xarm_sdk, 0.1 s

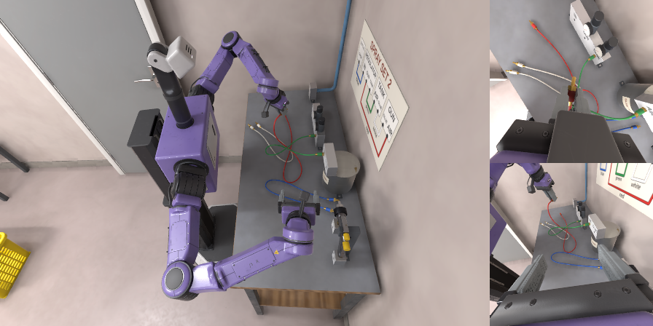R 436 -286 330, 16 89 -42, 99 -16 5, 94. L 434 199 278, 30 29 -91, 70 -71 0, 15. Base. Camera 341 -735 1080, -8 63 -77, 99 -2 -12
right.set_servo_cartesian([435.8, -286.2, 330.2, 173.9, -64.8, 86.3])
right.set_gripper_position(850)
left.set_servo_cartesian([434.5, 198.9, 277.9, 179.9, -24.7, 44.7])
left.set_gripper_position(133)
base.move(0.0, 0.0, 0.0)

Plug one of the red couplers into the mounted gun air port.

right.set_servo_cartesian([435.8, -285.9, 330.3, 173.9, -64.8, 86.3])
left.set_servo_cartesian([429.5, 183.0, 287.9, 179.8, -24.1, 43.2])
left.set_gripper_position(0)
base.move(-0.1, 0.0, 0.0)
